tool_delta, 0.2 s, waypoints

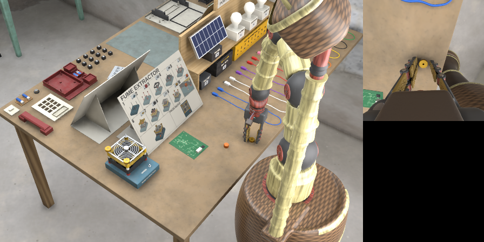R 317 1499 1411, 0 100 0, 89 0 -45, 36. Base. Camera 2323, 0 70 71, 100 0 0

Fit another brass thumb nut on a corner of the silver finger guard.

R501501500500500500474 B500500500
